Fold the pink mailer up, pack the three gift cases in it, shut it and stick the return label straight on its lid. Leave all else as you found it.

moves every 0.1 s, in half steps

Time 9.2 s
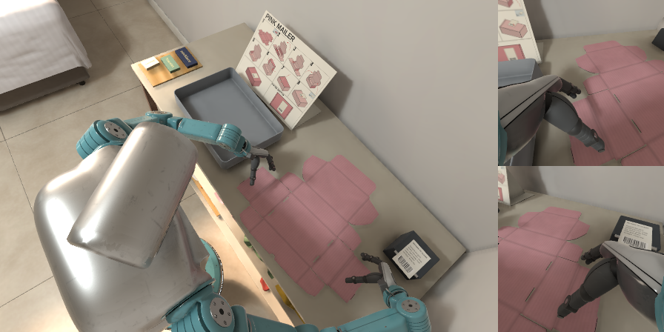C563 R609726269445579527571526566096t515488623i521606624m504606625e552693218 L533726351524579444429474434096t515512623i521394624m504394625e438704386

hold
hold
R511522508 L508522510
R518542513502500500500 L515542519
R512544510 L511544516500500502500
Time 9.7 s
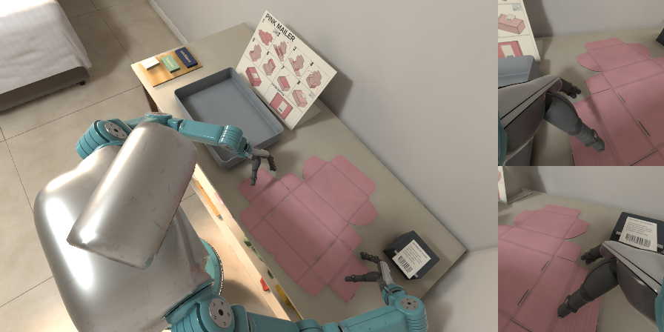C563 R611731271445579528571526566096t515488623i521606624m504606625e553693221 L535731353523579444429474434096t515512623i521394624m504394625e438705386

R504532503 L503532507
R495518493 L492516497500500500500
R488508490 L488508490
R484508487 L486506485
R484506487 L484506485m498502501
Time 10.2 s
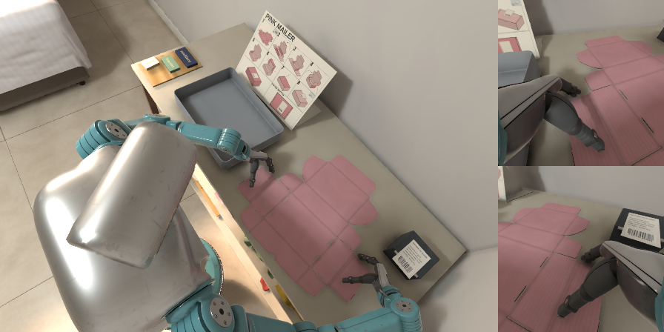C563 R610734269446579529571524566096t515488623i521606624m506609624e552695219 L533734352524579444429475434096t515512623i521394624m506391625e436706385

R488506490m497497501 Lm498503501
Rm497496501 L495506495m497503501
Lm497505501
Rm496495501
Rm496494502 Lm497506501
Lm497505501 B495500500
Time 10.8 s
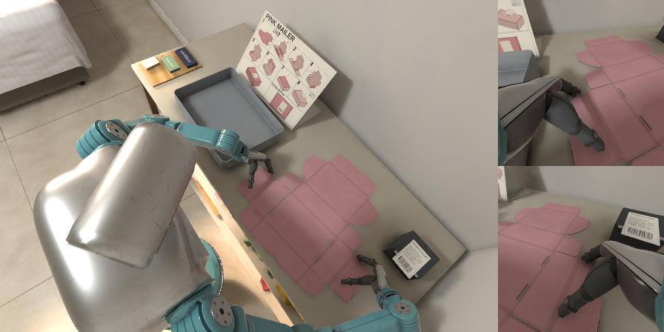C563 R609733269446579529571524566096t515488623i521606624m505608625e551696218 L533734351524579444429476434096t515512623i521394624m505392625e435706385

Rm496494502 Lm496505501 B483501500
B469502500
Rm496493501 Lm496505502 B461502500
B463501500
B475500500
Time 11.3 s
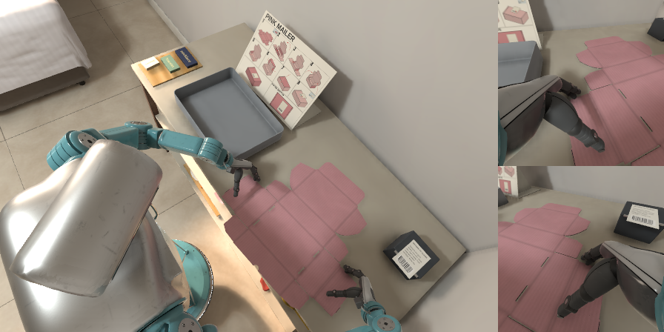C563 R594733259446579529571524566096t515488623i521606624m503604625e537696210 L518733341524579444429476434096t515512623i521394624m504395626e422706376

hold
hold
Rm498499501 Lm498501500
Rm498503501 Lm498497500
Rm498506500 Lm498495499
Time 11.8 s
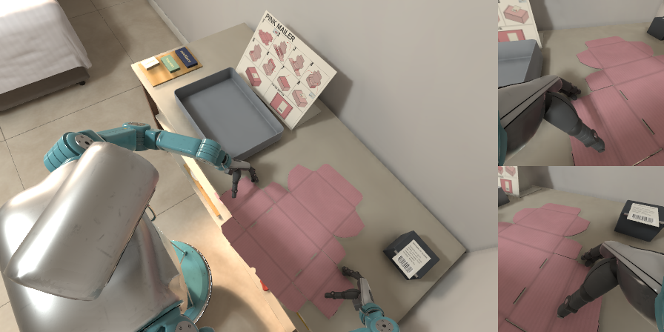C563 R594733259446579529571524566096t515488623i521606624m503600626e536696208 L517733341524579444429475434096t515512623i521394624m503399626e420706375

Rm498507500 Lm498494499
Rm498508499 Lm498494499
Rm499509499 Lm498493499
Rm499510499 Lm499492499
Rm499511498 Lm499491499
R500502500500500500500m498511498 L502502500500500500500m499491499
R484504489498502502500m498511498 L495504495500502502500m499491499
R464508473495506503500 L484508489497506504500
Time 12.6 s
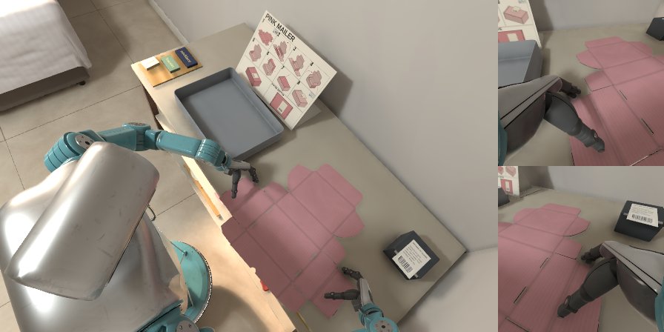C563 R593733258447579529571524566096t515488623i521606624m504611624e534697207 L517733341524579444428476434096t515512623i521394624m504392625e420707375

R449510458495510503500 L475510483497510504500
R444510453497510504500m497496501 L473510481497510504500m498500500
R443508455497510506500m497492502 L475508479497510504500m497505501
R447508458497508506500m497490502 L477508480497510504500m497508502
R454508463497508506500m496489503 L479508482497508504500m497510503
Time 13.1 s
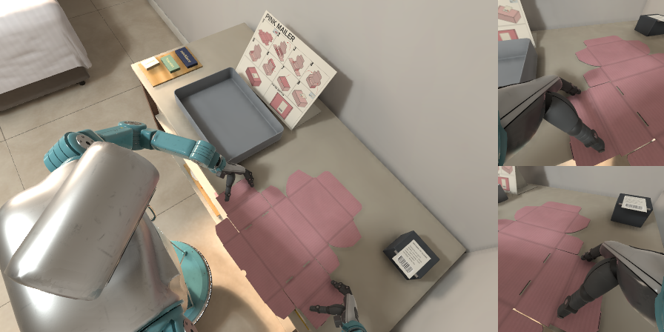C563 R580734248450580533577524559096t515488623i521606624m505614623e521703191 L511734337520579442423476441096t515512623i521394624m505385623e416706376

R461508468497506506500m496490503 L483508485497506504500m497510503
R466508475497504506500m496491503 L484508485497506506500m497510503
R471508480497504506500m496491502 L488508488m497509502
R480508486 L491508492499504506500
Rm497493501 L493508495m497507501
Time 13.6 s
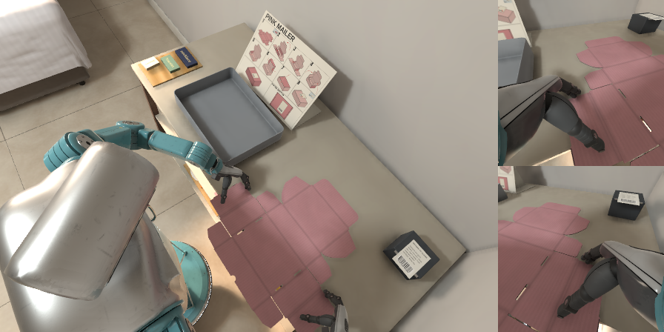C563 R574733242452580535580523556096t515488623i521606624m504607625e513704184 L509733334518579442421476444096t515512623i521394624m505393625e414706376

hold
Rm497495501 L496508497497500504500m497505501
Lm497504501
Rm497496501
Lm497503501
Rm497497501
hold
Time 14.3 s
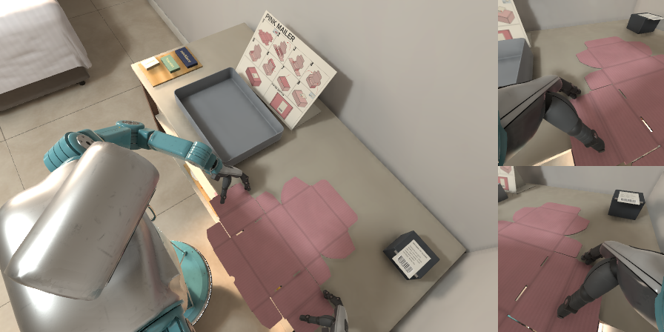C563 R573733242451580535580524556096t515488623i521606624m504605625e513704184 L508733334517579442420476444096t515512623i521394624m504395626e414706376

R486498501497498506500t500504501i500496501m499494500 L504500501495500505500m497502501
R465476512493494505500t500510501i500490501m500489500 L524482513487498504500
R445460524489486502500t500512501i500488501m501488500 L543468522479494502500m498501500
R432468536486478501500t500514500i500488500m501503500 L554468528472492499500m501498499
R423488543482470501500t500507500i500496500m500499500 L558480529468490496500m503497499
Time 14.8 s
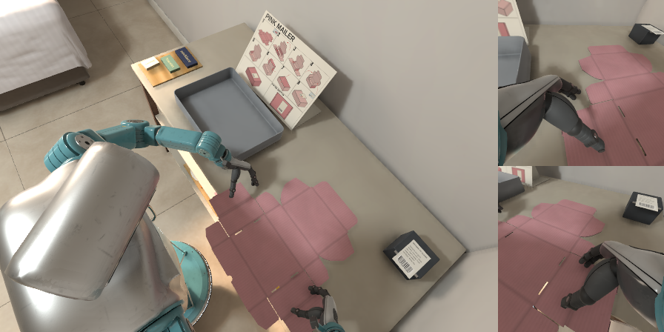C563 R561728247447582522572530562077t515502624i521591625m504597626e512702182 L518728338519569430423467446096t515512623i521394624m502396626e419705377

R420498546480468500500t500510501i500494501m500494500 L558492529466488496500
R420500546480466500500t500503500i500497500m500495500 L554496526467486494500m502498500
R421498542480466500500t500503500m500495500 L551502524469484494500
R419498540482466499500i500498500m500495500 L549508521469484494500
R419500534482466499500i500499500 L549510521469484494500
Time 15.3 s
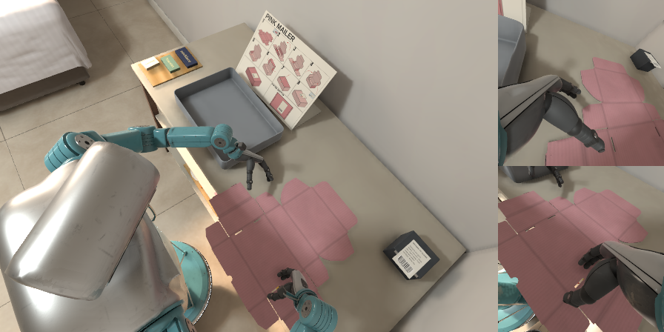C563 R539728257446584490551542575066t515507624i521587626m504589625e517701185 L532727344531544416428454449096t515512623i521394624m504394626e426707373

R416502527484466499500t500502500m500499500e526490515 L549510519470484495500
R415502521484466497500t500513499i500492499m500498499e529482509 L549508519470482495500
R414504515484466497500t499500500i500501500m500499500e532478512 L547508519469482494500
R415504511484466497500t500497500i500501500e533482520 L547508521469482492500
R415506509486466499500e531488528 L541508518474486495500
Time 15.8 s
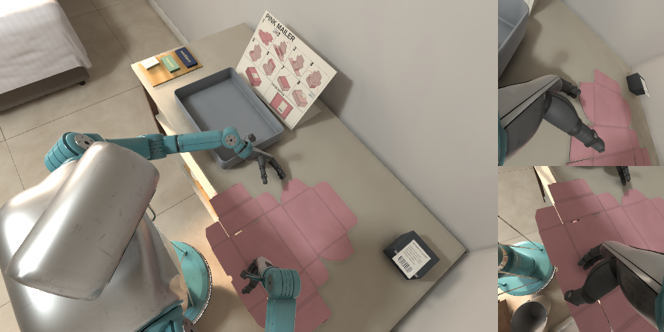C563 R519728260456582464531552580060t515511624i521585626m504587625e525697189 L544728349545520413432445452096t515512623i521394624m504394626e434709366

R419508508488468500500e530494538 L523506508486492497500
R431514508488472498500t500499500e526498537
R454526506492482499500e516498525
R475538504496490501500e505500507
R490546500e495504495
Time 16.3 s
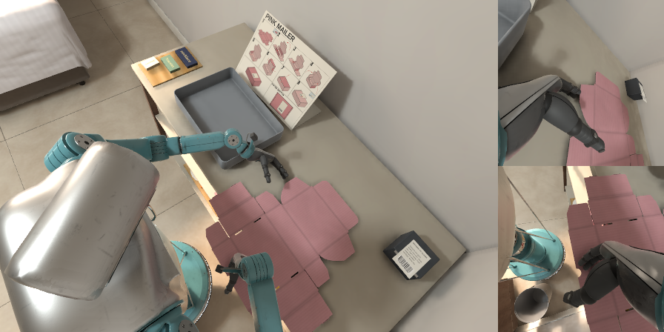C563 R505734261466578448515559579064t515508624i521586626m504586625e530697197 L547728350548514413433443453096t515512623i521394624m504394626e436709365

R498542500 L505500493
R500524500 L515500476
R500508500 L524500460
L529500454
R500490500 L525498462
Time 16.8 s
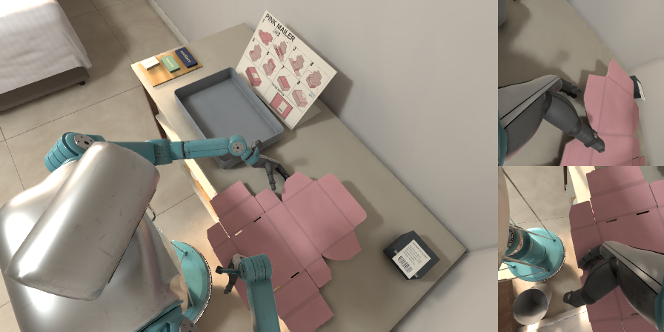C563 R505739261466578448514559579064t515508624i521586626m504586625e529697196 L552728343548514413433443453096t515512623i521394624m504394626e439710361

R504466503 L512500478
R511450506503498496500t500495500i500505500m501506500 L503500494
R517454507505492493500t500490500i500510500m500511500
R523468508506486487500t500485500i500515500m500515500
R531482510510480481500t500484499m500515500
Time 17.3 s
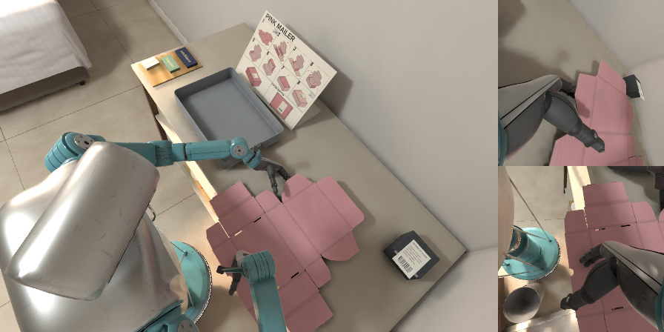C563 R509729263475583449512554583089t515495625i521599626m504599626e532695198 L553728340548514413433443453096t515512623i521394624m504394626e441710360

R534490512514476478500i500508499
R535494510515474476500i500505499
R535494508515474476500
R535494508515474476500
R537496511515474476500
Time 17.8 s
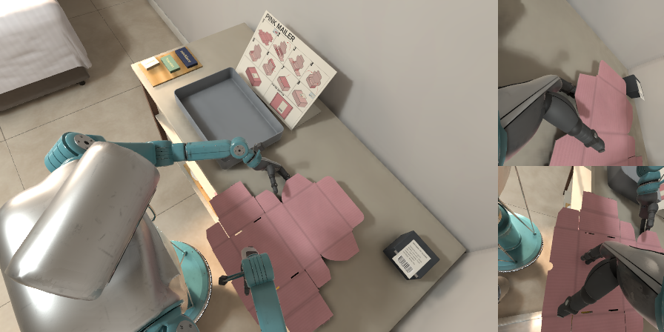C563 R520728266505591459502541591096t515488623i521605625m504606626e534691196 L553728340548514413433443453096t515512623i521394624m504394626e441710360

R537496511515476476500
R535496508515476476500
R535496508515474476500
R537498509515474476500
R537500509515476476500
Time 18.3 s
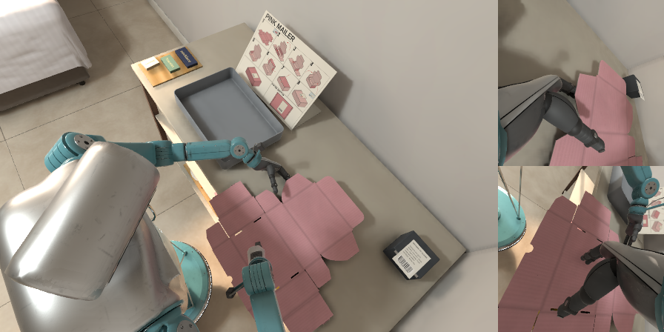C563 R530727269533591475488530595096t515488623i521605625m504606626e534686190 L553728340548514413433443453096t515512623i521394624m504394626e441710360

R535502508517476477500
R531504508518476479500
R528506505520476479500
R524510504520476479500
R520514504522478482500
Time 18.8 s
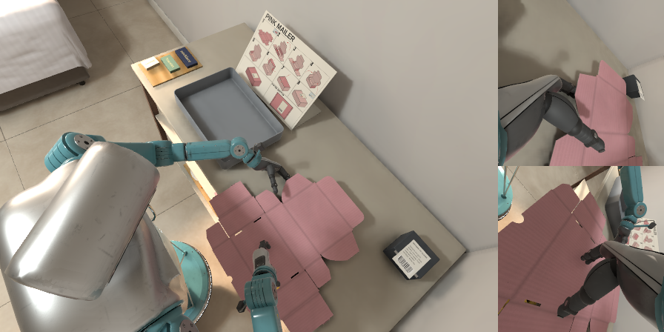C563 R538728271551586497474519595096t515488623i521605625m504606626e530680180 L553728340548514413433443453096t515512623i521394624m504394626e441710360

R518518503524478482500
R518520503526476482500
R515522505525476484500
R517522505525478484500
R517520505525478484500
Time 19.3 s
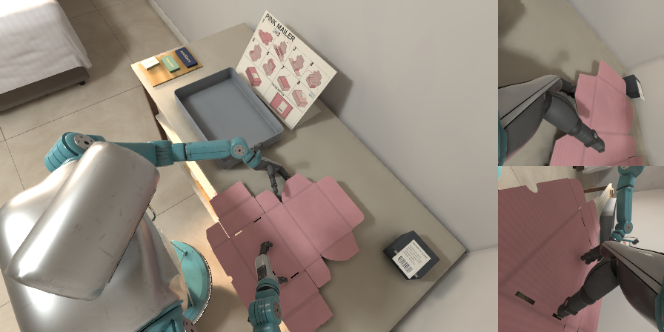C563 R544733274562573529455503589096t515488623i521605625m504606626e525673172 L553728340548514413433443453096t515512623i521394624m504394626e441710360

R516522503523478484500
R509526504518484489500
R506528503511490494500
R502530500
R502528498
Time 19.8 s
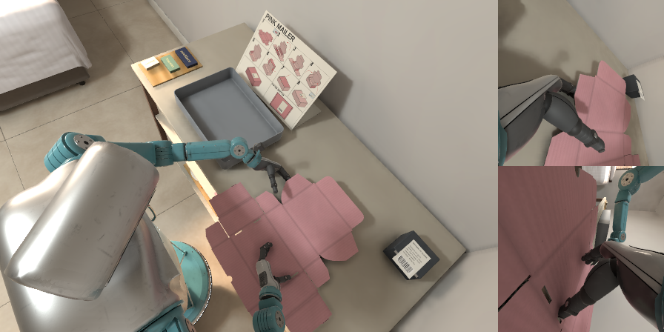C563 R546739275563564544445496584096t514487623i519604625m504606626e522676170 L553728340548514413433442453096t515512623i521394624m504394626e441710360

R502520500
R502516498t504501501i503503499
Rt506501501 Li501501500
Rt507502501i504503499
Rt508502501i505504499
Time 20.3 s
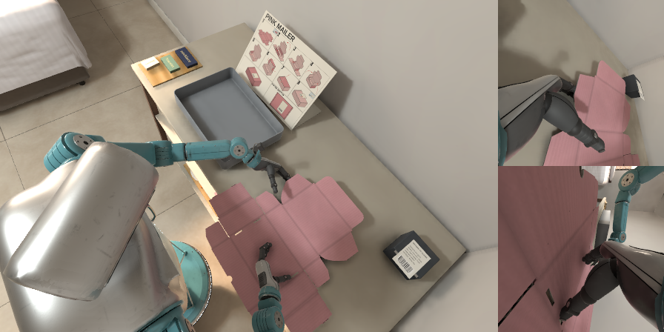C563 R545739275563563545445496583096t511487622i517604624m504606626e522677170 L553728340548514413433442453096t515512623i521395624m504394626e441710360

Rt509502501 Li501500500
Rt510502501i506504499
Rt511502501
Ri507503499
Rt512503501i507503499
Ri508503499
Rt512503501i508504499
Rt512504501i509504499 Li501501500
Rt513505501i509504499 Li501502500
R500518498i509503499 Li501503501
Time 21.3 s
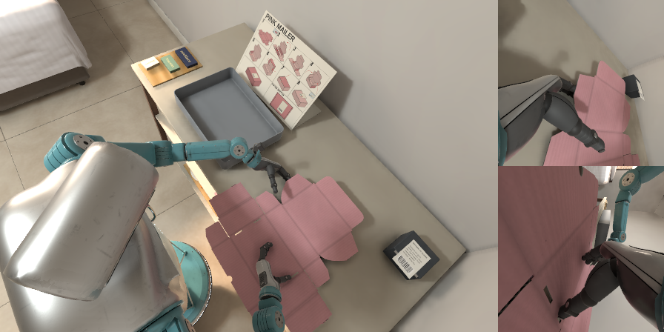C563 R546739275564563544445496584096t514487622i520606624m504606626e522676170 L553728340548514413433442453096t515512623i521395624m504394626e441710360

Rt513504501i509503499 Li500503501
Rt514503500i509502499 Li500505502
Li500506502
Ri509502499 Li500506502
Rt512504501i509501500 Li500506502
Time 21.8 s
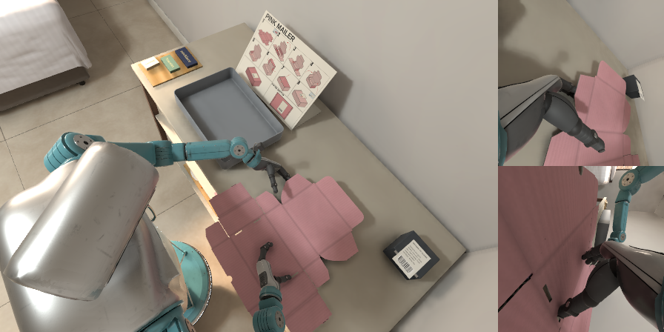C563 R546738275563563545445496583096t515487622i521607623m504606626e522676170 L553728340548514413433443453096t515512623i521399626m504394626e441710360

Rt509504501 Li500505501
hold
Rt505504501
Rt506504501 L500496498502502498500
Rt506504501i509501500 L494468491509508494500i500503501e492494519
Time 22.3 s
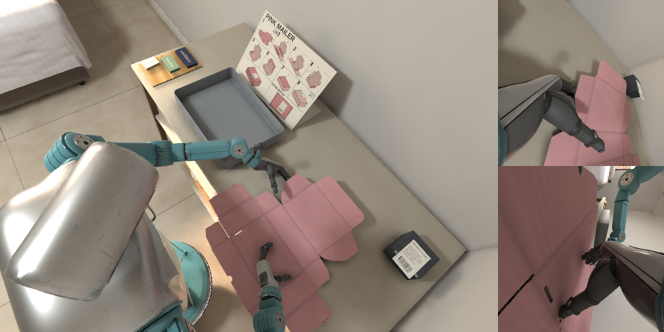C563 R546739275563563545445495583096t513488622i521606624m504606626e522676170 L553728340548514413432443453096t515512623i521403626m504394626e441710360

Rt505504501 L483438483517514487500e487490528
Rt506504501 L473428479522518482500i500503501
L468432476524520480500i501501500
Rt505504501 L464446473522522480500i501500500
Ri510500500 L464458473520526479500
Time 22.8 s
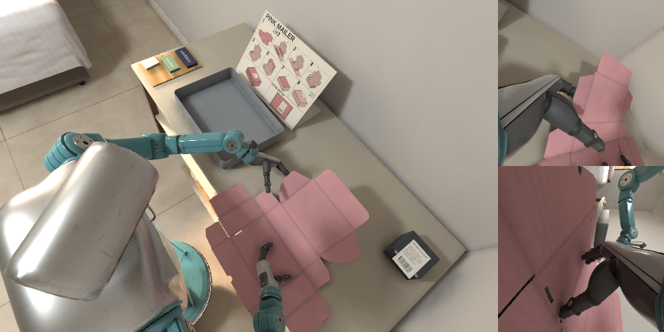C563 R546739275563563545445494583096t513488622i521607624m504606626e522677170 L545712335538525411419463455096t515512623i520402626m504394626e436708367

Rt507504501 L466470475516530481500
L470476476513534482500i502502500
Rt506504501 L472486477513536484500
Rt507504502 L474492477511536484500
Rt502505501i510500500 L476496477509536485500i501505502
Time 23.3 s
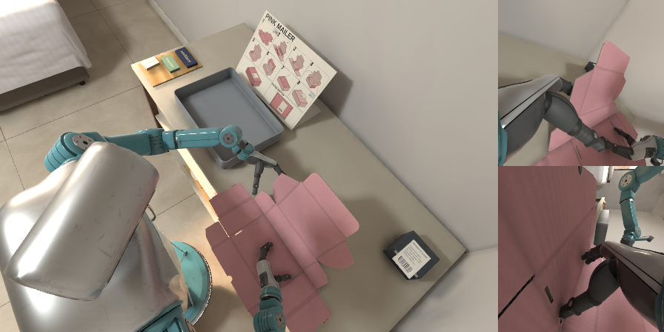C563 R546739275563563546445494583096t513488621i521606624m504606626e522677170 L537707329518532407405480474096t515512623i521400625m504394626e435706370

L478500476509536485500i501506502
Rt507504501i510499500 L478504476509536485500i500507502
L476506475508536487500i500503500
L476510477508536487500
L476516475508536489500
